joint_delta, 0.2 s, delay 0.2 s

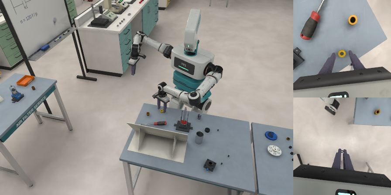R joints 142 71 -124 118 -77 100 -71, 374 -373 260, 5 -13 -99, 92 39 0, 9. L joints 79 7 -98 98 -102 83 91, 362 -35 25, 0 0 -100, -2 -100 0, 56. Torso joints 365. Base. Camera 1392 861 1348, -52 -55 -65, -71 71 -3

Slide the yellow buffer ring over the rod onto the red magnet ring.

R500500500500500500500491 L488498490489489490498460 B500500500
